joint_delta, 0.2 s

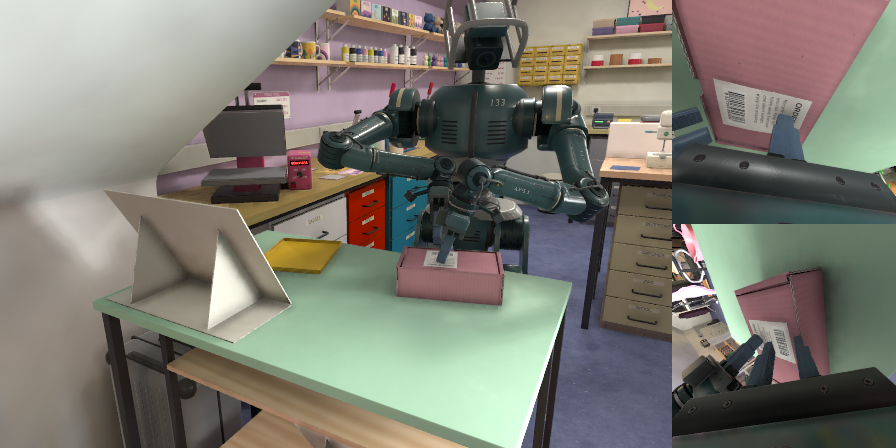R joints 79 25 -112 136 -158 97 22, 364 -56 105, 70 7 -72, -71 -7 -70, 27. L joints 54 12 -58 88 60 -92 156, 467 -28 90, 2 -30 -95, 100 9 -1, 0. Torso joints 406. Base. Camera 1531 104 484, -90 -34 -28, -34 94 -2

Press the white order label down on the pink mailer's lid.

R538585529526589440449513 L491508502546500484531500 B500500500
